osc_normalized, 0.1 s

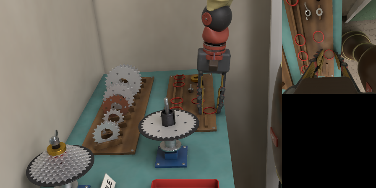R 346 -177 18, 11 -1 -99, -99 9 -11, 40. Base. Camera 446 867 577, 9 -90 -43, -99 -4 -12

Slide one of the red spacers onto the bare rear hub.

[-0.003, -0.001, 0.000, -0.002, -0.003, 0.001, 0.48, 0.000, 0.000, 0.000]
